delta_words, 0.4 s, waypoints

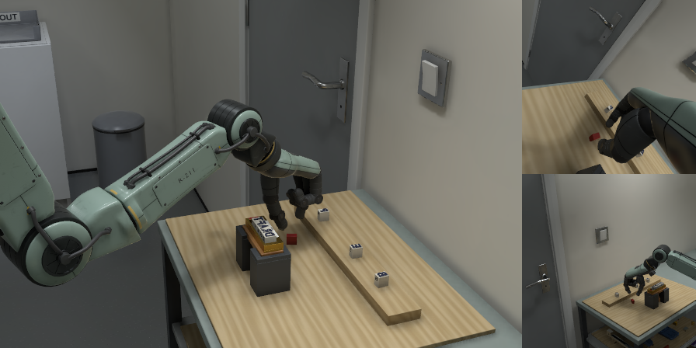R 60 602 1109, 10 99 1, 73 -8 68, 14, tips 19 33 148, 21 80 150, 8 53 90, -13 48 80. Base. Camera 676, 0 42 91, 100 -1 0

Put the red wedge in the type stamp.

R left 1 up 1 near 6 tipaway 10 cw 28 tipleft 2t500500500i500500500m500500500r500500500 B499500500
